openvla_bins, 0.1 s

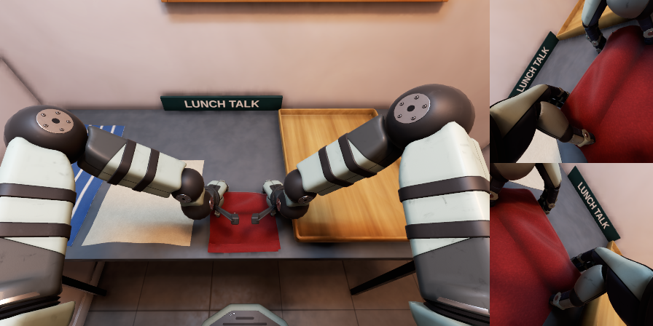R 74 121 709, 0 60 80, -21 -79 58, 67, tips 13 1 104, 17 80 107, 3 82 105, -10 82 102. L -72 121 708, 1 59 80, -20 79 -58, 70, tips 13 1 105, 18 -80 106, 3 -82 105, -10 -83 102. Base. Head 0 53. Camera 651, 0 -61 -80

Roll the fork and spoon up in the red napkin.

128 128 128 128 128 128 192 128 129 128 128 132 128 128 127 128 128 127 128 128 128 128 128 128 128 199 128 126 128 128 130 128 128 129 128 128 130 128 128 128 128 128 128
